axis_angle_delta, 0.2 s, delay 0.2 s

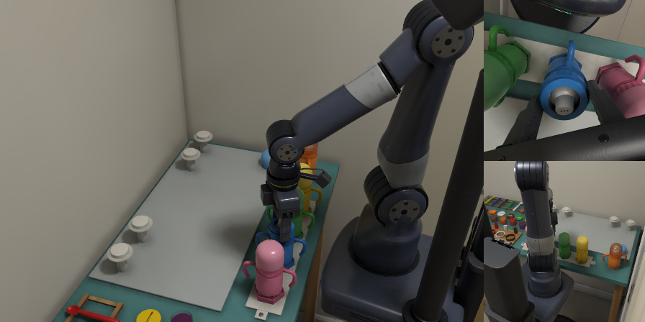R 273 124 120, 0 1 -100, -60 80 0, 57. Base. Camera -20 899 883, 37 -73 -58, -90 -44 -1

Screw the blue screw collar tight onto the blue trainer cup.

position: 0.0 0.0 -0.7; rotation: 0.00 -0.01 -1.00 10.0; gripper: 5.5
base: 0.0 0.0 0.0
